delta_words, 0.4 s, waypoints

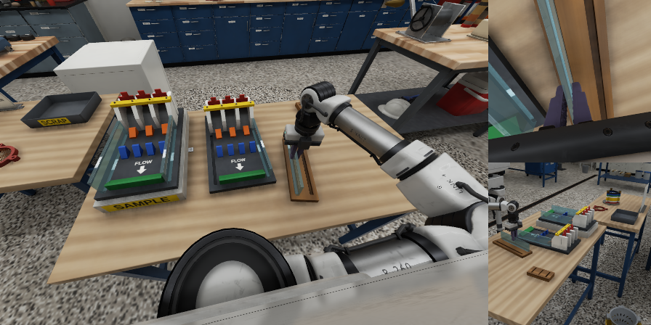R 184 443 386, 0 100 1, 100 0 -5, 10. Base. Head -10 52. Camera 509, 0 78 62, 100 0 0

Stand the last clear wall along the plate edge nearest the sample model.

R left 3 up 53 tipaway 0 close 10 B500500500
